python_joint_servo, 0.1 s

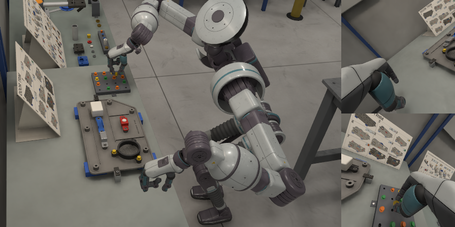R joints 133 58 -87 137 61 -94 91, 614 -182 109, 1 0 -100, 97 -24 0, 0, tips 21 43 154, 24 74 155, 9 54 81. L joints -6 72 74 110 86 -85 2, 518 664 194, 1 -1 -100, -100 2 -1, 29, tips 22 -24 153, 22 -93 155, 9 -54 92. Torso joints 280. Base. Camera 717 1616 1348, -17 -75 -64, -98 14 10
right.servo_j([2.319, 1.020, -1.525, 2.395, 1.068, -1.643, 1.580])
right.gripper.move(0.000)
right.move_thumb(0.021, 0.043, 0.154)
right.move_index(0.024, 0.074, 0.155)
right.move_middle(0.009, 0.054, 0.081)
left.servo_j([-0.109, 1.256, 1.299, 1.925, 1.507, -1.492, 0.036])
left.gripper.move(0.029)
left.move_thumb(0.022, -0.024, 0.153)
left.move_index(0.022, -0.093, 0.155)
left.move_middle(0.009, -0.054, 0.092)
torso.move(0.280)
base.move(0.000, 0.000, 0.000)

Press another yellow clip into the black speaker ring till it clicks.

right.servo_j([2.377, 0.885, -1.502, 2.369, 1.153, -1.740, 1.684])
right.move_thumb(0.022, 0.052, 0.152)
right.move_index(0.025, 0.066, 0.153)
right.move_middle(0.009, 0.055, 0.079)
left.servo_j([-0.108, 1.257, 1.301, 1.923, 1.508, -1.493, 0.035])
left.move_thumb(0.021, -0.024, 0.153)
left.move_index(0.022, -0.092, 0.154)
left.move_middle(0.009, -0.054, 0.093)
torso.move(0.279)
